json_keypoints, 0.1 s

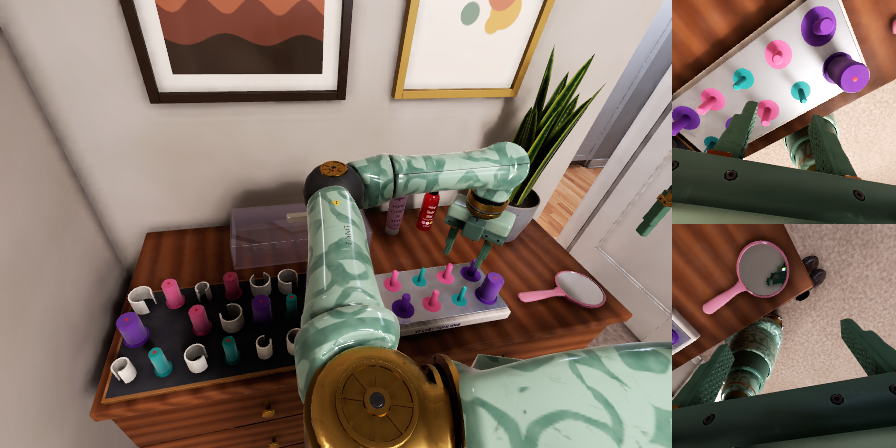R 495 -355 250, 0 0 -100, 0 -100 0, 110. L 461 34 161, 1 0 -100, -46 -89 0, 53. Base. Camera -56 275 638, 77 4 -64, 10 -99 6
{"right": {"points": [495.3, -355.4, 369.8, 495.1, -290.2, 249.9, 495.1, -420.2, 249.8]}, "left": {"points": [459.9, 33.9, 280.6, 444.0, 1.3, 160.5, 477.8, 66.1, 160.7]}, "base": [0.0, 0.0, 0.000]}

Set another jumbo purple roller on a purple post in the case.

{"right": {"points": [495.1, -355.6, 369.8, 495.1, -290.6, 249.8, 495.1, -420.6, 249.8]}, "left": {"points": [460.7, 85.6, 280.6, 444.1, 53.6, 160.5, 478.0, 118.4, 160.8]}, "base": [0.1, 0.0, 0.000]}
